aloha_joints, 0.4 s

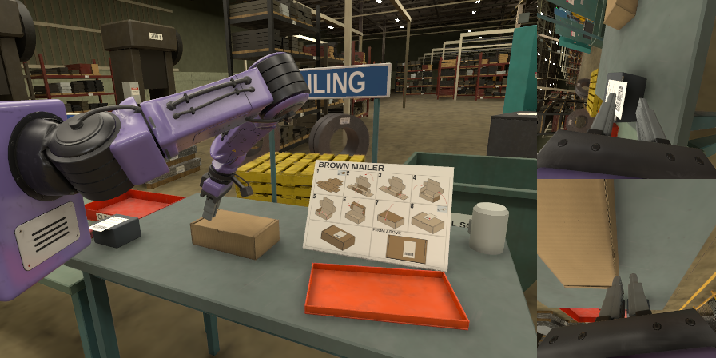R joints 125 56 35 106 -48 -47 -41, 520 -238 131, 18 38 -90, -97 20 -11, 13. L joints 18 68 126 121 0 14 -32, 498 157 81, 71 -58 -40, -40 14 -91, 34. Torso joints 833. Base. Camera -354 -549 476, 95 15 -27, 14 -99 -4
[0.319, 1.186, 2.197, 2.105, -0.005, 0.246, -0.555, 0.36, 2.174, 0.982, 0.616, 1.853, -0.838, -0.820, -0.709, 0.13, 0.833, 0.000, 0.000, 0.000]

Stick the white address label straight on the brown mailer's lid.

[0.316, 1.187, 2.198, 2.107, -0.007, 0.247, -0.555, 0.36, 1.974, 1.100, 0.773, 1.471, -0.417, -1.026, -1.079, 0.13, 0.833, 0.000, 0.000, 0.000]
